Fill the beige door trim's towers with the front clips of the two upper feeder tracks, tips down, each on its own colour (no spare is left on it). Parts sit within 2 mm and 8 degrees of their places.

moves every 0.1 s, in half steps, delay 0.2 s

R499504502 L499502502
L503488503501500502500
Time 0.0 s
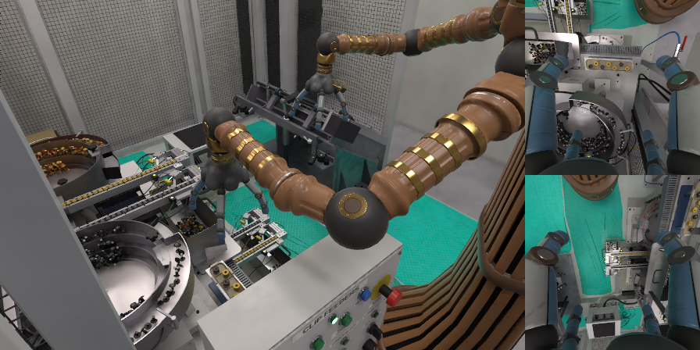C536 R550656570493600495401493515195t500390679i609500679m500609679r391500679e652600615 L467664439497600504600503491195t500610679i610500679m500390679r390500679e537602360

R499502504 L507466504499500504500
L511444503501500510500
L513426502502500514500e511480466
L517414501503500518500e513474459
L520406503504500522500e515476458
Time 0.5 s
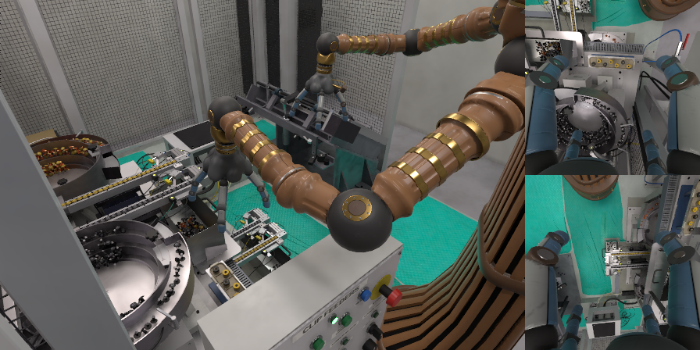C536 R550656571493600495401493515195t500390679i609500679m500609679r391500679e652600615 L469652439490599505599511491195t500610679i610500679m500390679r390500679e539599356

L520404503505498524500e515476460
L520404503503498524500
L518410505502500520500
L514420504503500516500
L509434504501500512500e505474480
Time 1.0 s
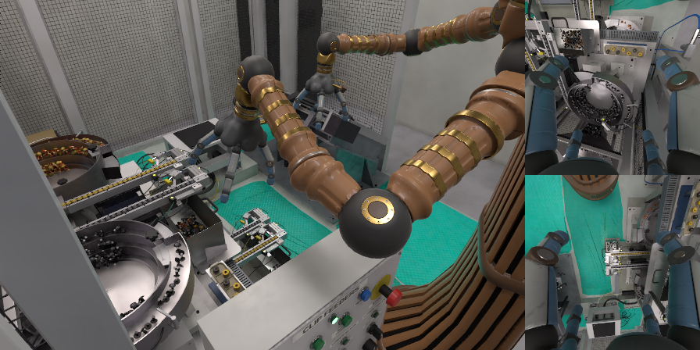C536 R551656571492600495401493515195t500390679i609500679m500609679r391500679e652600615 L474627438469595508595531492195t500610679i610500679m500390679r390500679e541593348

L509450504500500508500e505474480
R499504502 L506470505e505490488
Le506500492
L497502505
L497502505500500500500
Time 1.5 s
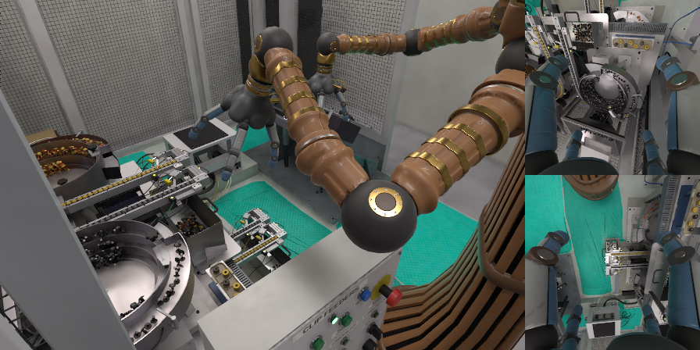C536 R551656570492600495401493515195t500390679i609500679m500609679r391500679e652600615 L476612438461592509592540493195t500610679i610500679m500390679r390500679e540586345

L499502504
B501499502
B502496508
B505492517
B507489525
B510485533
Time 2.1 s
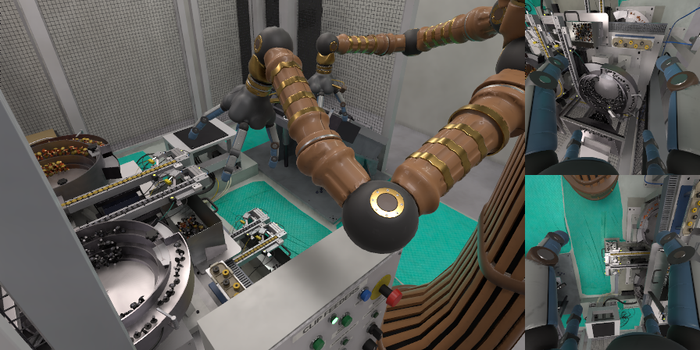C536 R548656569492600495401493513195t500390679i609500679m500609679r391500679e647600617 L476612436461592509592540495195t500610679i610500679m500390679r390500679e543586344

B512482540
B515479547
B518476555
B519473561
B520471565
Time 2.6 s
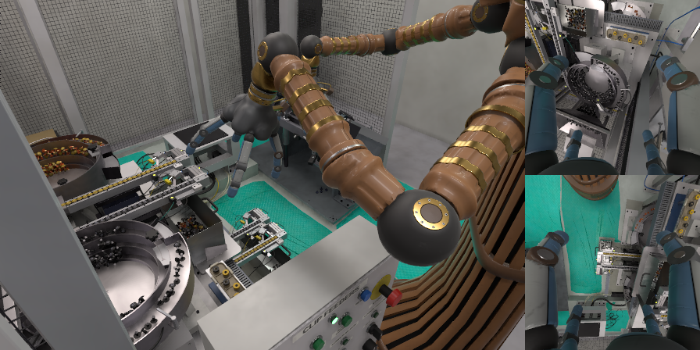C536 R532656562493600494400494501195t500390679i609500679m500609679r391500679e628600622 L477613421460592503592539507195t500610679i610500679m500390679r390500679e556586339

B521469569
B522467574
B523467577
B525466579
B526465580
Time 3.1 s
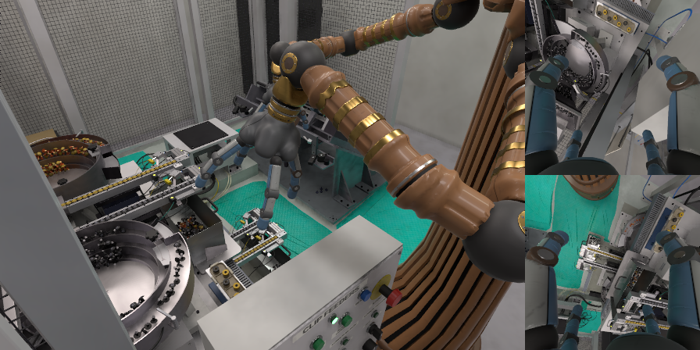C536 R506656544495600492403493475195t500390679i609500679m500609679r391500679e583600626 L490612393460592493587540530195t500610679i610500679m500390679r390500679e585586332

B526465581
B525466580
B526464579
B525465577
B523468574
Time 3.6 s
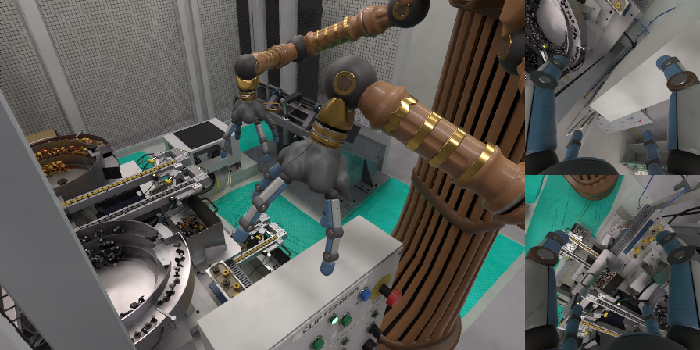C536 R479657511498600491416494447195t500390679i609500679m500609679r391500679e529600612 L510613363465592481574539555195t500610679i610500679m500390679r390500679e622586334

B523471572
B523471570
B520473561
B521474557
B517475551
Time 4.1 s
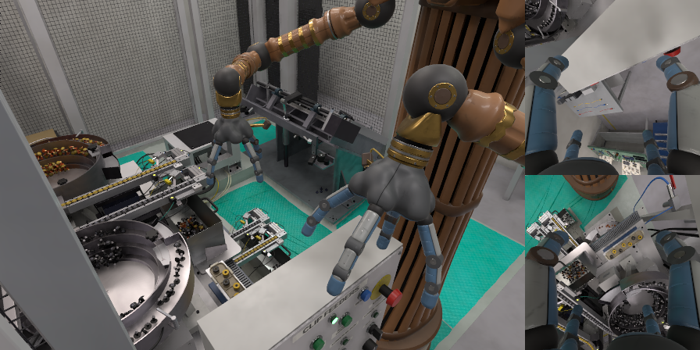C536 R469656477500600491434494426195t500390679i609500679m500609679r391500679e487600589 L539613342471592473556540573195t500610679i610500679m500390679r390500679e652586346

B511480539
B507487531
B506493525
B503497517
B502501508
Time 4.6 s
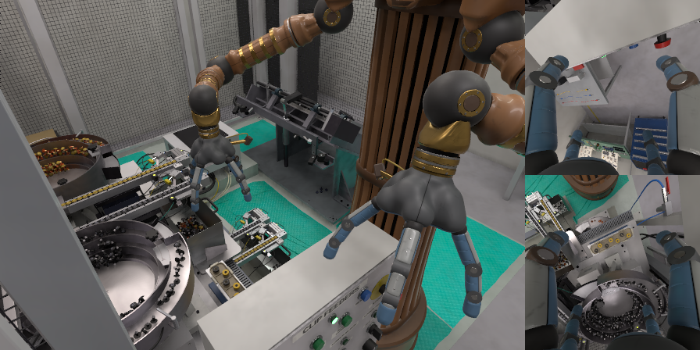C536 R459658455503600491447494415195t500390679i609500679m500609679r391500679e462600568 L551614335478592467543539581195t500610679i610500679m500390679r390500679e672587360

hold
hold
hold
hold
hold
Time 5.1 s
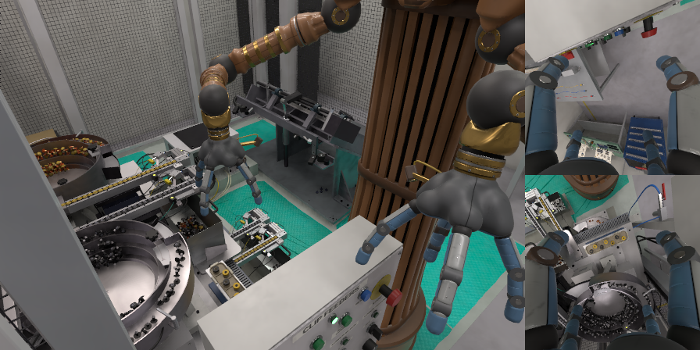C536 R464657449502600492450494413195t500390679i609500679m500609679r391500679e460600563 L561613332477592467539539583195t500610679i610500679m500390679r390500679e675587361

hold
hold
hold
hold
R500500507 L500498507
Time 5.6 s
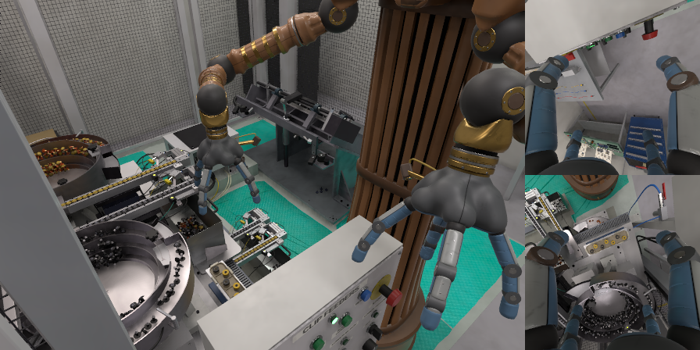C536 R464656450502600491451493413195t500390679i609500679m500609679r391500679e459600563 L561613333478592467539540583195t500610679i610500679m500390679r390500679e675587362

E490501
E466505
E432510
E401515
E381518
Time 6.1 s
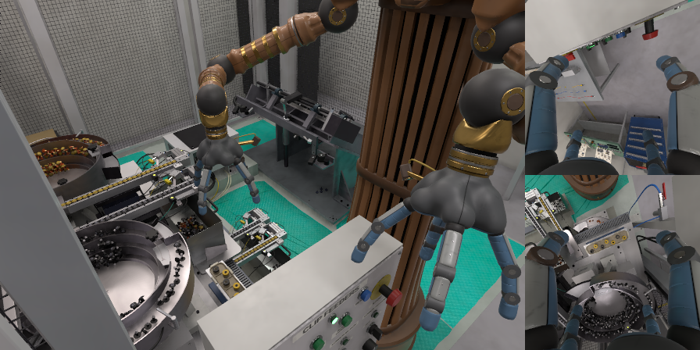C536 R464656450502600491450493413195t500390679i609500679m500609679r391500679e459600564 L561613333478592467539540583195t500610679i610500679m500390679r390500679e675587362

E377518
E391516
E419512
hold
hold
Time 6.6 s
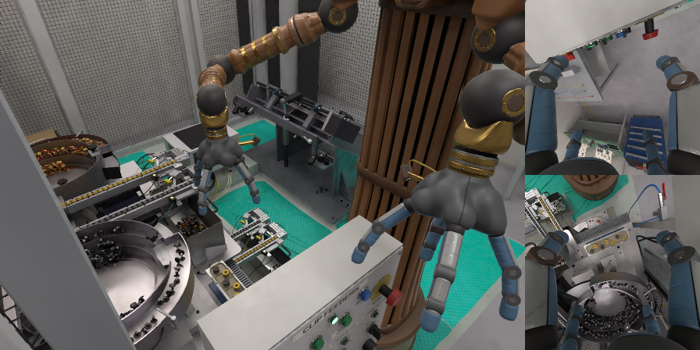C536 R464656450502600491450493413195t500390679i609500679m500609679r391500679e459600564 L561613333478592467539540583195t500610679i610500679m500390679r390500679e675587362

hold
hold
hold
hold
hold
Ri501500499r498500499
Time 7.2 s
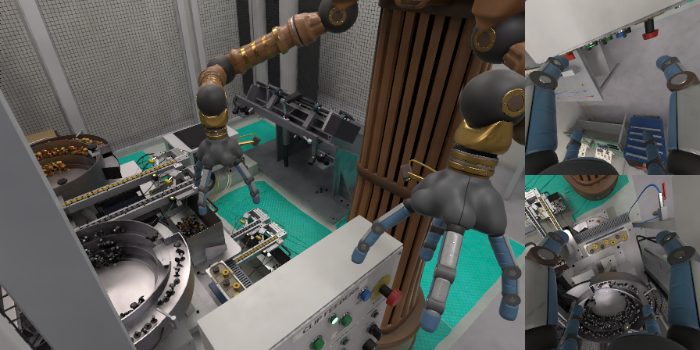C536 R464656450502600491450494413195t500390679i609500679m500609679r391500679e459600564 L561613333478592467539540583195t500610679i610500679m500390679r390500679e675587362

Ri510500496r490500496
Ri521500490r479500490
Ri526500486r475500487
Ri521500487r479500487
Ri514500490r484500488
Ri510500492r490500492
Rr494500495
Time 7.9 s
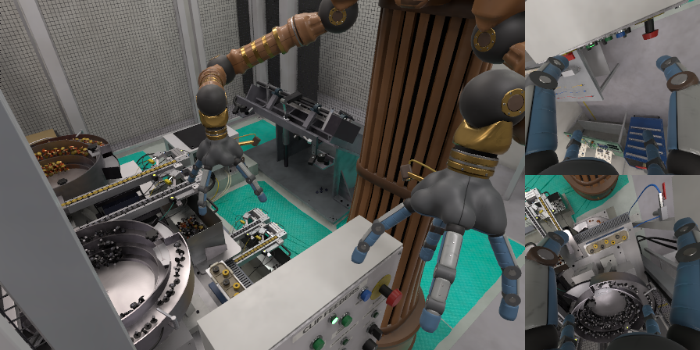C536 R464656450502600491450494413195t500390679i636500666m500609679r364500666e459600564 L561613333478592467539540583195t500610679i610500679m500390679r390500679e675587362

hold
R497504512500498500500t500504500m500496500
R484506532500494502500t500510500m500490500
R469510555498490504500t500512500m500489500
R459514574498486504500t500510500m500489500
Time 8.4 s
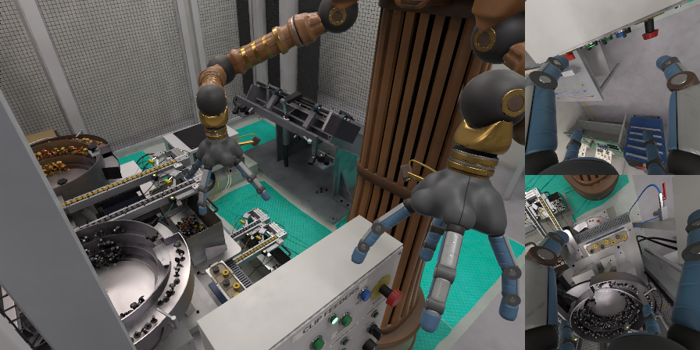C536 R464657451502600491451494413195t500392679i645500658m500608679r356500659e459600564 L561613333478592467539540583195t500610679i610500679m500390679r390500679e675587362

R453516587500482504500t500507500m500489500e504488551
R449516593499480506500t500505500m500489500e506482553
R446516594499478506500t500505500m500489500e510486554
R447518592499476506500t500506500m500489500e512486550
R446518594501474508500t500507500m500489500e512484548
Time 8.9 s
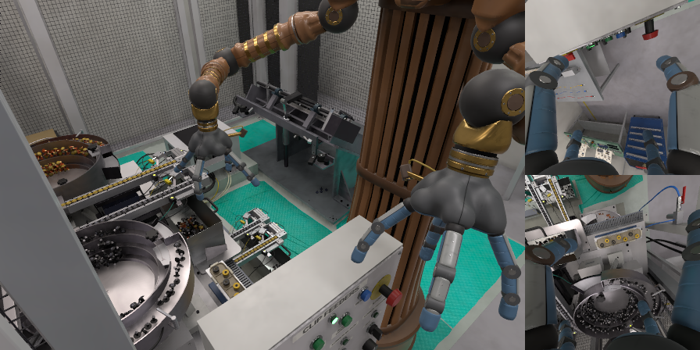C536 R452660470499599490465490407163t500407679i645500658m500590679r356500660e463599585 L561613333478592467539540583195t500610679i610500679m500390679r390500679e675587362

R446518596501474508500t500508500m500489500e513482544
R446518594501472508500t500508500m500489500e513482542
R446518594501472508500t500508500m500489500e512480538
R446518594501472508500t500508500m500488500e512480534
R448518595501470508500t500508500m500488500e513482530
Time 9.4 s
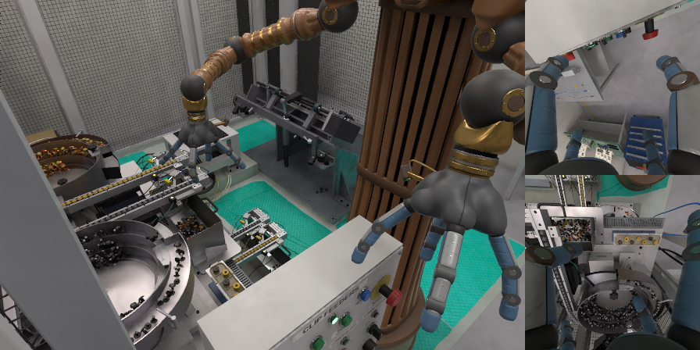C536 R437665495495599489491489401135t500419679i645500658m500573679r356500660e472595607 L561613333478592467539540583195t500610679i610500679m500390679r390500679e675587362

R448518595501470510500t500508500m500488500e511480525
R449518593501472510500t500510500m500487500
R446518594501472510500t500512500m500487500
R446518594503472510500t500512500m500487500
R446518594503474508500t500513500m500487500
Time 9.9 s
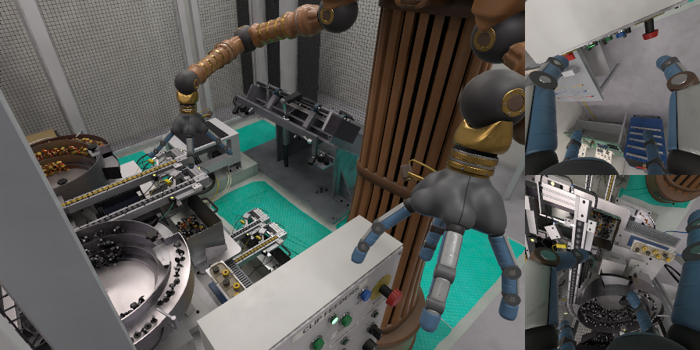C536 R422669520490599488521490403103t500432679i645500658m500555679r356500660e481589624 L561613333478592467539540583195t500610679i610500679m500390679r390500679e675587362

R447518592503476508500t500513499m500487499e499486506
R449522593503476508500t500513499m500487499e498486504
R449526593503476508500t500513500m500487500e496496498
R449532591503478508500t500511500m500488500e495504493
R449540589503482508500t500512500m500488500e490510487
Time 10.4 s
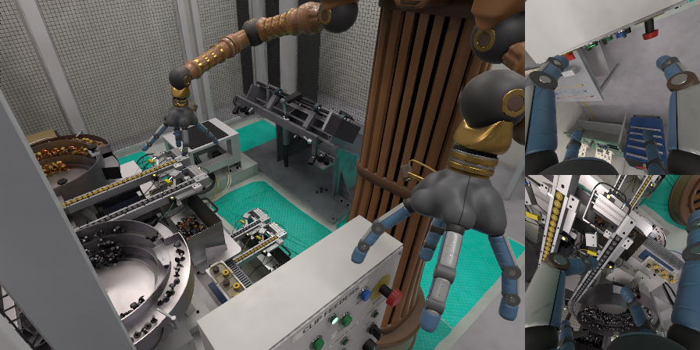C536 R406675548485598487548495412058t500455679i645500658m500533679r356500660e491585635 L561613333478592467539540583195t500610679i610500679m500390679r390500679e675587362

R451546587501486506500t500512500e486516482
R454554583502490504500t500512500m500494499e481524474
R456560577t500512500m500495500e476526467
R462564568t500507500m500498500e474530463
R467562556t500502498i499500501m500493497r499500499e469530458
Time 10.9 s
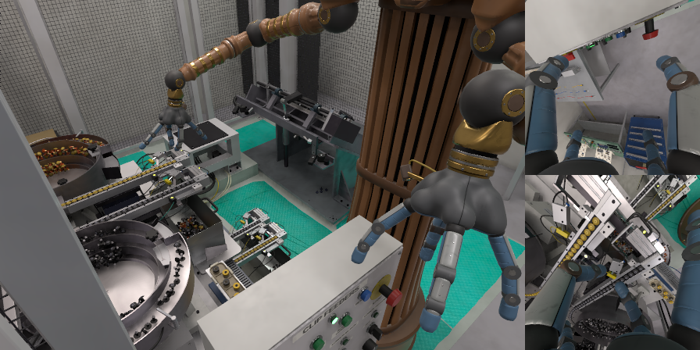C536 R393685569483598486560499420027t500473679i645500658m500520679r356500660e493589636 L561613333478592467539540583195t500610679i610500679m500390679r390500679e675587362

R477554540t500503500i501500500m500499500r498500498e473524460
R487538527502500502500t500502500m500498499
R497520512t500505498i496500503m500495497r499500499
R500506504t500502500i499500500m500501500r497500497
Rt500501500i502500498m500499500r497500497
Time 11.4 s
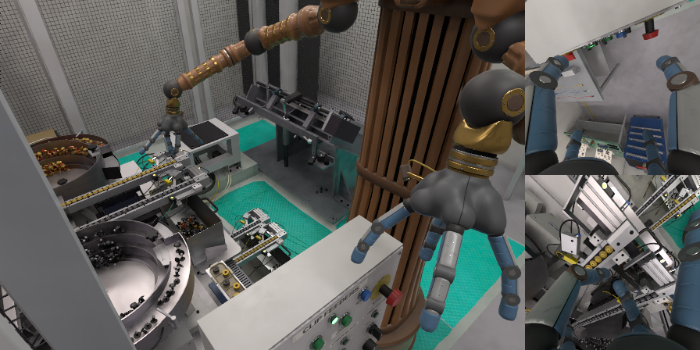C536 R385700583483597486561499421015t500481679i646500657m500515678r357500660e491595631 L561613333478592467539540583195t500610679i610500679m500390679r390500679e675587362

Rt500503499i503500497m500496499r499500499
Rt500499500i506500495m500503501r496500497
Rt500500501i503500497m500504502r495500496
R500504504i505500496r496500496
R500506504i503500497
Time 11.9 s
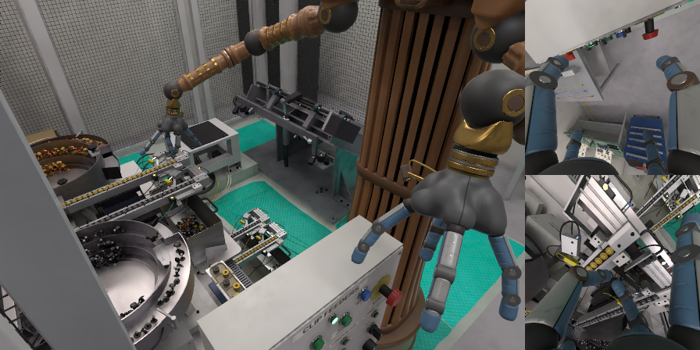C536 R385700583482597486561500421008t500484677i640500663m500512677r358500661e491595631 L561613333478592467539540583195t500610679i610500679m500390679r390500679e675587362

Rr498500498
hold
hold
R496516514
R491532525
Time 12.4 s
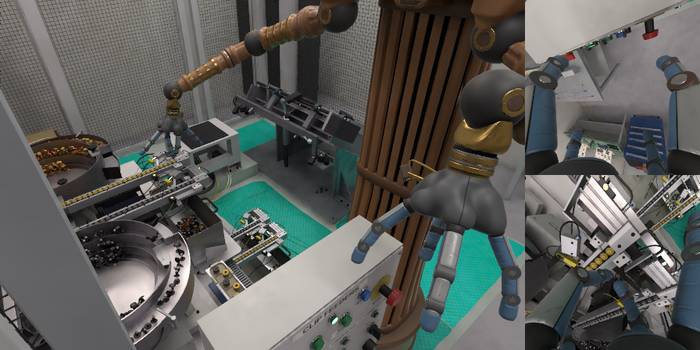C536 R385701583482597486561500421013t500484679i646500658m500516679r356500659e491596631 L561613333478592467539540583195t500610679i610500679m500390679r390500679e675587362

R486540529498502500500
R486544531
R491546523
R496544514
R499536508
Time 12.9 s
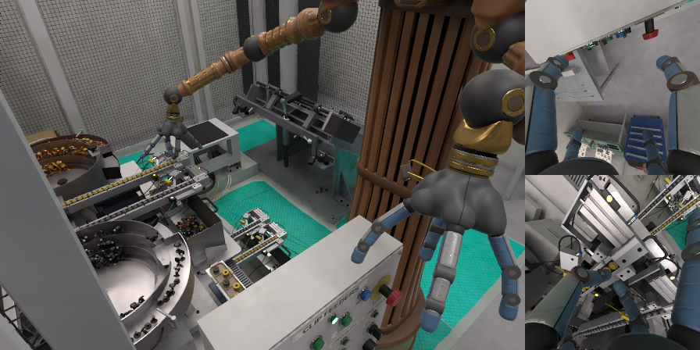C536 R381711589483597486560499420013t500484679i646500658m500516679r355500659e489602625 L561613333478592467539540583195t500610679i610500679m500390679r390500679e675587362

R500526504
hold
hold
R502512502t500504501m500496501r499500499
hold
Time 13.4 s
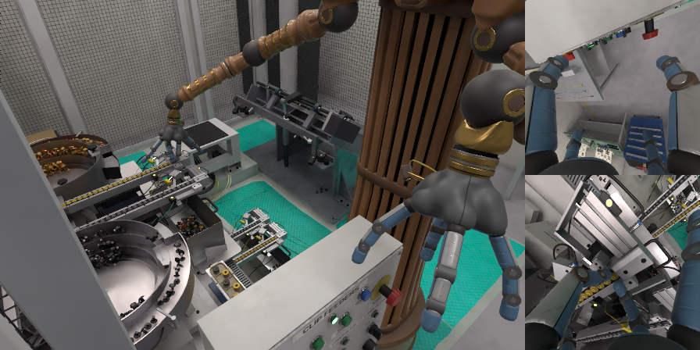C536 R381715590482597486560500420011t500484678i646500658m500515678r355500659e489604623 L561613333478592467539540583195t500610679i610500679m500390679r390500679e675587362

Rt500504500m500495500
R502512500t500505500m501495500r498500498
Rm501495500
Rt500502499i499500501m501496498
Rt500504496i495500505m501492494r501500500
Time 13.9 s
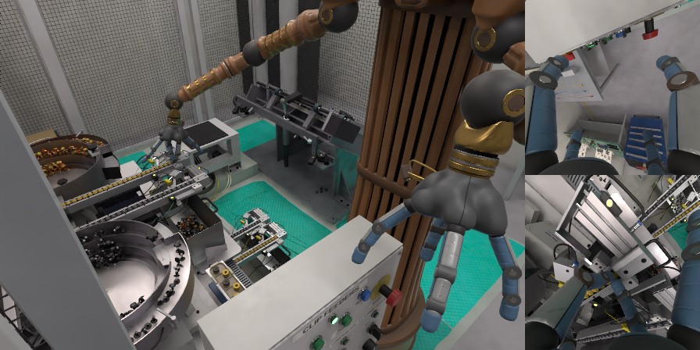C536 R381715590482597486560500420001t500490679i646500658m499510680r357500660e489604623 L561613333478592467539540583195t500610679i610500679m500390679r390500679e675587362

Rt500506495i492500506m501490493r505500504
R502508502t500507495i492500506m501489492r507500505e477498477
R502502502i492500506r506500504e478492481
R502492502i492500505r503500502
R502484502t500506497i492500505m500490495r501500500
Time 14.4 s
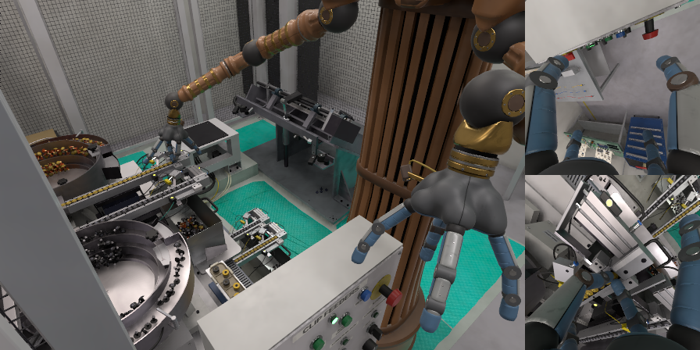C536 R381715590482597486560500420001t500489678i636500665m500510678r369500670e489604623 L561613333478592467539540583195t500610679i610500679m500390679r390500679e675587362

R502476502t500504498i492500505m499494497r497500498
R502472502t500503499i493500504m499495498r494500496
R502472504t500503498i496500503r492500494
R502476504i500500501r493500495
R500482504i502500499r494500496
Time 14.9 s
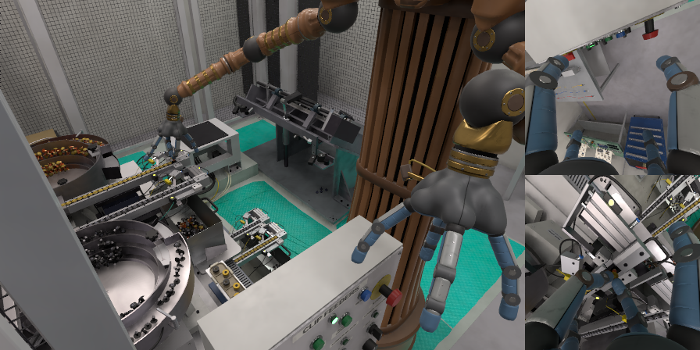C536 R381708590482597486560500420001t500489679i625500672m501510679r371500671e490600627 L561613333478592467539540583195t500610679i610500679m500390679r390500679e675587362

hold
hold
hold
R509482489500498500500
R517460474i501500499m499495497r498500498e486474500
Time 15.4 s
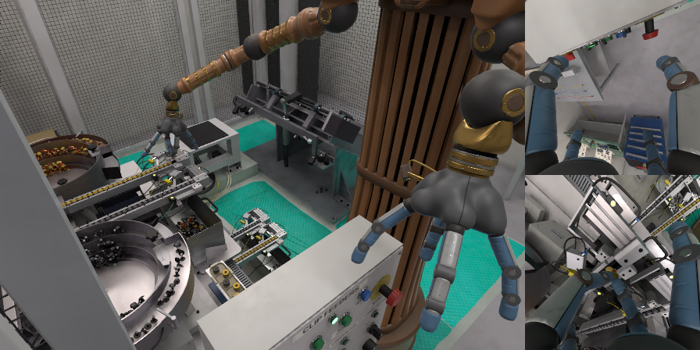C536 R381705590482597486560500420001t500489678i627500671m501510679r366500668e490599628 L561613333478592467539540583195t500610679i610500679m500390679r390500679e675587362

R529448459e487466507
R541446442t500504498i499500501m499493496r499500499e491470507
R551456430504498502500i499500501m499495497e490474503
R560470423511498509500i498500502m499493496r497500498
R562484419518498514500t500505497i496500502m499492495r498500499
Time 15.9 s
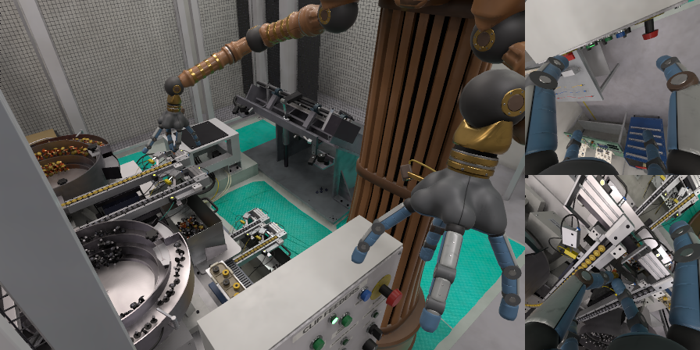C536 R389693578481597487561501421001t500489678i627500671m501510679r369500669e493593634 L561613333478592467539540583195t500610679i610500679m500390679r390500679e675587362

R561496425524498517500t500506497i495500503m499491495r500500499
R557504430528498519500t500507496i495500502m499490494r502500501
R554506434528498521500i495500503m499489493r504500503
R552510434528498521500i495500502r508500505
R552514434530500522500i495500502r505500503
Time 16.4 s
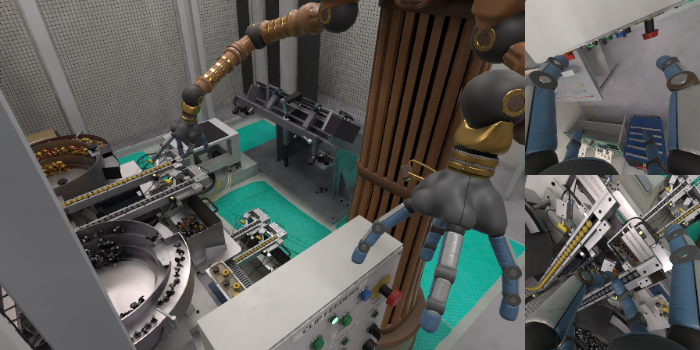C536 R405689557465593507560528425001t500489678i621500675m501510679r369500669e492590635 L561613333478592467539540583195t500610679i610500679m500390679r390500679e675587362

R557520430527500523500t500508496i497500501r501500500
R562526423526498521500r501500501
R564532423518498514500i499500500r503500502
R564538423511498507500r503500501
R561544425506496503500t500506496m499491495r499500499
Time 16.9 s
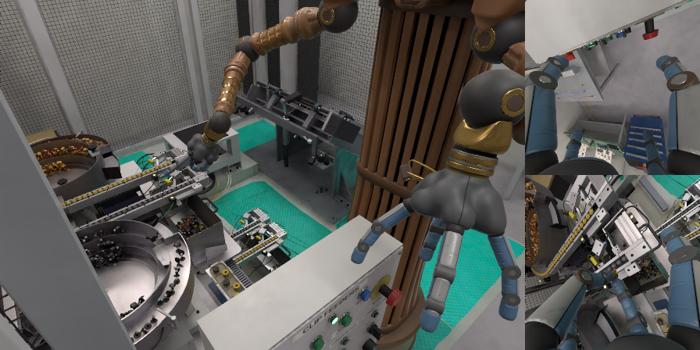C536 R422694535446579528551558437001t500489679i616500677m501510678r375500674e480602615 L561613333478592467539540583195t500610679i610500679m500390679r390500679e675587362

R561546427m499492495r500500499
R561548427500498498500t500503498i504500499m499496498r502500500
R561548427500496498500i508500497r501500500
R559548427500496500500i509500496r497500499
R559546427500496500500i507500496r495500498
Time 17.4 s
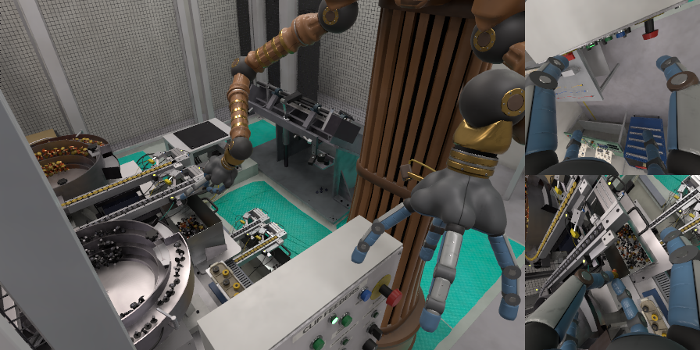C536 R437705515445578529553560439001t500489678i618500676m501510678r378500674e477614599 L561613333478592467539540583195t500610679i610500679m500390679r390500679e675587362

R561546427500496500500
R561546427i503500498r498500498
R559546427498496500500
R559546427498496500500
R559546429498496500500m500494497
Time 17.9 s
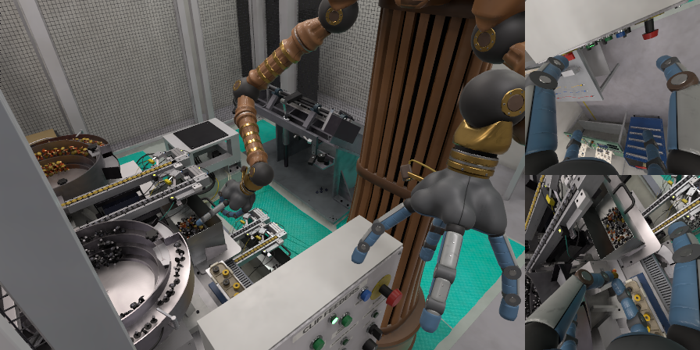C536 R453717493444578528554560441001t500490678i627500671m500510679r374500672e479627577 L561613333478592467539540583195t500610679i610500679m500390679r390500679e675587362

R561544429498496500500
R559544429495496495500t500504498i499500501m499493496r501500501
R559544429489496491500t500505497i496500502m499492495r504500503
R554540432482496484500t500506497i493500504m499491495r507500504
R550538437475496477500t500507496i493500504m499490494r507500504
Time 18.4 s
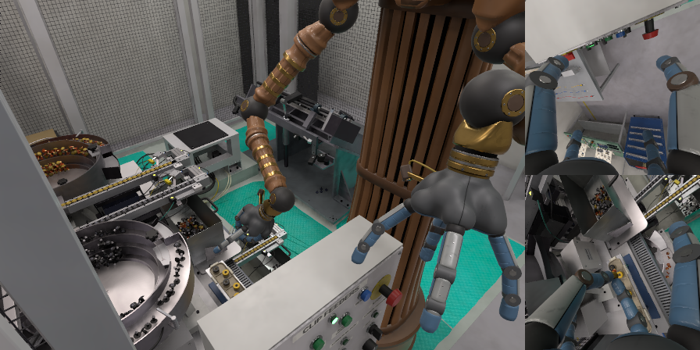C536 R472731470446581524558556441001t500489678i626500672m501510678r374500672e489640553 L561613333478592467539540583195t500610679i610500679m500390679r390500679e675587362

R543534445471498474500t500508496i494500503m499489493r505500503
R536530450471498474500i495500502r505500502
R531532447471496472500r503500501
R521534442471498472500r502500501
R510538433473498475500
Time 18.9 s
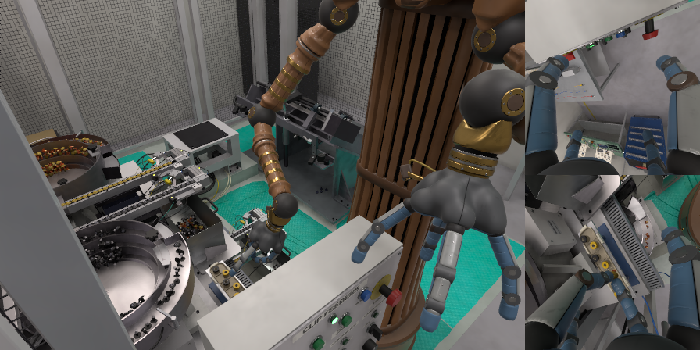C536 R484741452466594502569526432001t500489679i616500677m501510678r383500676e495645553 L561613333478592467539540583195t500610679i610500679m500390679r390500679e675587362

R497540423475498477500
R481538421480498481500i499500500r502500500
R471534426485500490500
R469524440491500495500e489478410
R471516460
